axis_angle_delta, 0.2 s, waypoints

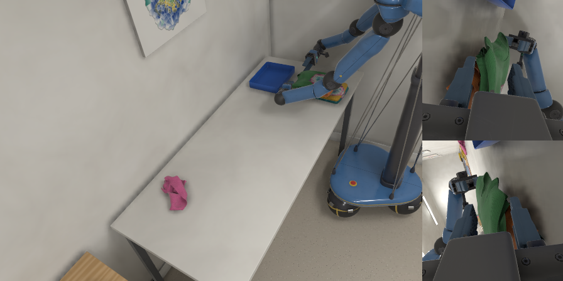R 561 -186 880, 15 95 -27, -4 -27 -96, 46. L 565 49 879, 11 -95 -28, 4 -28 96, 46. Base. Camera -90 1655 2086, 49 -55 -68, -83 -53 -16

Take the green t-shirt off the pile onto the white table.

right position: 0.1 -0.1 -1.5; rotation: -0.15 -0.83 0.54 0.2
left position: 0.0 0.0 -1.5; rotation: -0.72 -0.68 0.11 0.5
base: 0.0 0.0 0.0
